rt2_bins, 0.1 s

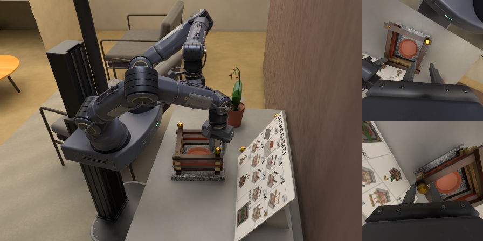R 492 -72 146, 0 0 -100, -99 17 0, 36. L 356 60 263, -3 -2 -100, -50 87 0, 36. Base. Camera 686 -924 937, -30 75 -59, 94 33 -6

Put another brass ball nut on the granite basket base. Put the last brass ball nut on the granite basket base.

0 128 128 131 128 128 128 171 148 134 133 126 129 150 171 128 128 128
